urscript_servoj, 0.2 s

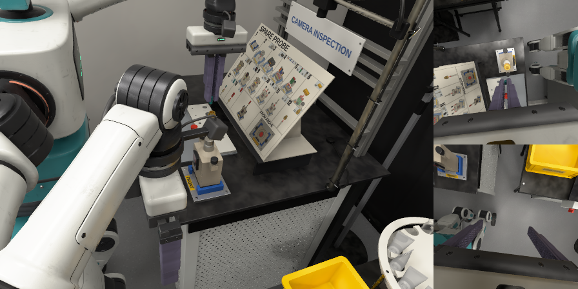R joints 108 97 -80 143 -68 108 -131, 230 -350 224, 0 0 -100, 0 -100 0, 128. L joints 108 7 -86 81 107 -99 -15, 436 -19 272, 0 0 -100, -100 1 0, 8. Torso joints 358. Base. Camera 179 -633 653, 33 70 -63, 93 -35 9
servoj([1.8868, 1.6910, -1.3888, 2.4909, -1.1860, 1.8937, -2.2817]) # right
rq_move(0) # right
servoj([1.8822, 0.1275, -1.4972, 1.4121, 1.8621, -1.7322, -0.2572]) # left
rq_move(240) # left
set_torso([0.358])
set_base([0.000, 0.000, 0.0000])

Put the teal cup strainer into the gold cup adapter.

servoj([1.8865, 1.6908, -1.3894, 2.4906, -1.1861, 1.8922, -2.2817]) # right
servoj([1.9220, 0.0148, -1.4780, 1.3060, 1.8891, -1.7512, -0.2398]) # left
rq_move(255) # left
set_base([0.000, 0.000, 0.0001])
